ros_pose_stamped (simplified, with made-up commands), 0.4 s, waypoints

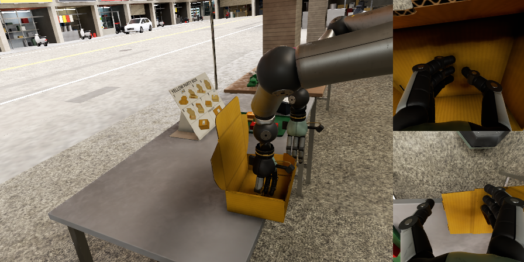R 443 -250 44, 0 1 -100, -5 100 1, 98, tips 0 -59 145, 23 57 147, 0 57 147, -23 56 147. L 507 30 19, 3 1 -100, 14 99 1, 12, tips 0 15 143, 23 -15 144, 0 -15 145, -23 -16 145. Base. Camera 297 831 614, 45 -80 -39, -89 -45 -9
right_pose: {position: {x: 0.4434, y: -0.2495, z: 0.0444}, orientation: {x: 0.026, y: -1.000, z: -0.005, w: 0.001}}
right_gripper: {position: 0.0979}
right_thumb: {thumb_x: 0.0000, thumb_y: -0.0591, thumb_z: 0.1452}
right_index: {index_x: 0.0230, index_y: 0.0569, index_z: 0.1468}
right_middle: {middle_x: 0.0000, middle_y: 0.0565, middle_z: 0.1469}
right_ring: {ring_x: -0.0230, ring_y: 0.0565, ring_z: 0.1470}
left_pose: {position: {x: 0.5065, y: 0.0300, z: 0.0190}, orientation: {x: 0.069, y: 0.998, z: 0.006, w: 0.012}}
left_gripper: {position: 0.0122}
left_thumb: {thumb_x: 0.0000, thumb_y: 0.0152, thumb_z: 0.1430}
left_index: {index_x: 0.0230, index_y: -0.0150, index_z: 0.1444}
left_middle: {middle_x: 0.0000, middle_y: -0.0146, middle_z: 0.1448}
left_ring: {ring_x: -0.0230, ring_y: -0.0159, ring_z: 0.1454}
base: {forward: 0.0000, left: 0.0000, turn_left: 0.000}

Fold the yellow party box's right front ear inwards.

right_pose: {position: {x: 0.4899, y: -0.1840, z: 0.0446}, orientation: {x: 0.026, y: -1.000, z: 0.000, w: 0.002}}
right_gripper: {position: 0.1047}
right_thumb: {thumb_x: 0.0000, thumb_y: -0.0630, thumb_z: 0.1452}
right_index: {index_x: 0.0230, index_y: 0.0604, index_z: 0.1464}
right_middle: {middle_x: 0.0000, middle_y: 0.0598, middle_z: 0.1469}
right_ring: {ring_x: -0.0230, ring_y: 0.0634, ring_z: 0.1462}
left_pose: {position: {x: 0.5070, y: 0.0359, z: 0.0090}, orientation: {x: 0.068, y: 0.997, z: 0.013, w: 0.015}}
left_gripper: {position: 0.0161}
left_thumb: {thumb_x: 0.0000, thumb_y: 0.0178, thumb_z: 0.1439}
left_index: {index_x: 0.0230, index_y: -0.0164, index_z: 0.1463}
left_middle: {middle_x: 0.0000, middle_y: -0.0169, middle_z: 0.1458}
left_ring: {ring_x: -0.0230, ring_y: -0.0163, ring_z: 0.1462}
base: {forward: 0.0000, left: -0.0001, turn_left: 0.000}
